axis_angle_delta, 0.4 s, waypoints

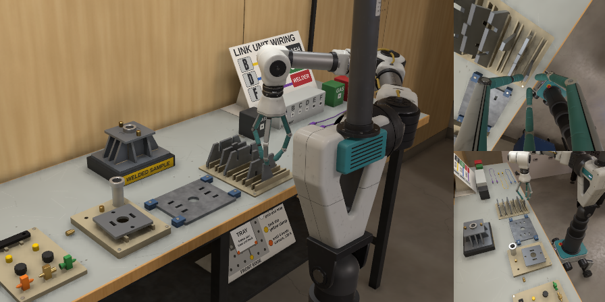R 429 -177 97, 0 0 -100, -100 -9 0, 30, tips 0 -22 200, 18 10 199, -19 11 200. Base. Camera -667 916 868, 69 -58 -44, -64 -77 2

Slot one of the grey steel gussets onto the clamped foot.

position: 0.4 -0.1 -1.5; gripper: 2.3; thumb: 0.0 0.5 0.0; index: -0.3 -0.2 0.0; middle: 0.4 -0.2 0.0
